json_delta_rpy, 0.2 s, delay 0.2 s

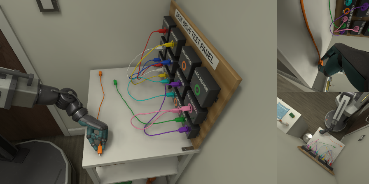R 582 82 18, 20 -74 -64, 96 27 -2, 0, tips 15 35 122, 16 62 122, 7 32 76, -9 29 69, -16 30 59. Base. Camera 758 -191 644, -7 69 -72, 99 13 2

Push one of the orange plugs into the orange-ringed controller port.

{"arm": {"position": {"x": 9.3, "y": 13.8, "z": 20.2}, "rotation": {"roll": -2.1, "pitch": 2.4, "yaw": 5.9}, "middle": {"middle_x": 0.0, "middle_y": 0.8, "middle_z": -1.2}}}
